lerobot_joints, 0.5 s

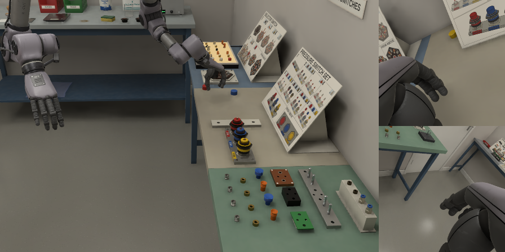R joints -22 12 135 7 -76 9, 350 -300 214, 0 0 -100, 100 0 0, 96, tips 15 -12 123, 26 105 124, 5 106 125, -16 106 122, -40 102 103. L joints -34 14 113 -26 -83 100, 204 435 94, 0 0 -100, -2 -100 0, 50, tips 15 -14 124, 23 -79 126, 5 -79 125, -11 -40 66, -27 -38 59. Torso joints 694. Base. Camera 1472 -542 781, -73 48 -49, 55 84 1
{"right_j1.pos": -21.6, "right_j2.pos": 12.0, "right_j3.pos": 135.0, "right_j4.pos": 6.6, "right_j5.pos": -76.0, "right_j6.pos": 8.7, "right_grip.pos": 100, "right_thumb_x.pos": 15.0, "right_thumb_y.pos": -12.1, "right_thumb_z.pos": 123.0, "right_index_x.pos": 25.9, "right_index_y.pos": 105.5, "right_index_z.pos": 124.4, "right_middle_x.pos": 5.0, "right_middle_y.pos": 106.4, "right_middle_z.pos": 125.3, "right_ring_x.pos": -16.1, "right_ring_y.pos": 106.3, "right_ring_z.pos": 121.7, "right_little_x.pos": -39.7, "right_little_y.pos": 102.1, "right_little_z.pos": 103.2, "left_j1.pos": -34.1, "left_j2.pos": 13.7, "left_j3.pos": 113.3, "left_j4.pos": -25.7, "left_j5.pos": -83.2, "left_j6.pos": 100.3, "left_grip.pos": 53, "left_thumb_x.pos": 15.3, "left_thumb_y.pos": -13.9, "left_thumb_z.pos": 124.2, "left_index_x.pos": 23.4, "left_index_y.pos": -79.4, "left_index_z.pos": 125.8, "left_middle_x.pos": 5.0, "left_middle_y.pos": -79.2, "left_middle_z.pos": 125.4, "left_ring_x.pos": -11.3, "left_ring_y.pos": -39.9, "left_ring_z.pos": 66.2, "left_little_x.pos": -27.1, "left_little_y.pos": -37.7, "left_little_z.pos": 59.3, "t1.pos": 693.7, "forward.pos": 0.0, "left.pos": 0.0, "turn_left.pos": 0.0}

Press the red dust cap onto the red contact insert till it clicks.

{"right_j1.pos": -21.6, "right_j2.pos": 11.9, "right_j3.pos": 135.0, "right_j4.pos": 6.4, "right_j5.pos": -76.0, "right_j6.pos": 8.5, "right_grip.pos": 100, "right_thumb_x.pos": 15.0, "right_thumb_y.pos": -12.0, "right_thumb_z.pos": 123.1, "right_index_x.pos": 25.9, "right_index_y.pos": 105.4, "right_index_z.pos": 124.4, "right_middle_x.pos": 5.0, "right_middle_y.pos": 106.3, "right_middle_z.pos": 125.3, "right_ring_x.pos": -16.1, "right_ring_y.pos": 106.2, "right_ring_z.pos": 121.8, "right_little_x.pos": -39.7, "right_little_y.pos": 102.0, "right_little_z.pos": 103.2, "left_j1.pos": -47.9, "left_j2.pos": 25.5, "left_j3.pos": 112.7, "left_j4.pos": -11.8, "left_j5.pos": -86.3, "left_j6.pos": 131.3, "left_grip.pos": 52, "left_thumb_x.pos": 15.4, "left_thumb_y.pos": -14.0, "left_thumb_z.pos": 124.2, "left_index_x.pos": 23.3, "left_index_y.pos": -79.5, "left_index_z.pos": 125.8, "left_middle_x.pos": 5.0, "left_middle_y.pos": -78.7, "left_middle_z.pos": 125.0, "left_ring_x.pos": -11.5, "left_ring_y.pos": -39.9, "left_ring_z.pos": 65.7, "left_little_x.pos": -27.4, "left_little_y.pos": -37.7, "left_little_z.pos": 58.7, "t1.pos": 693.7, "forward.pos": -0.1, "left.pos": 0.0, "turn_left.pos": 0.0}
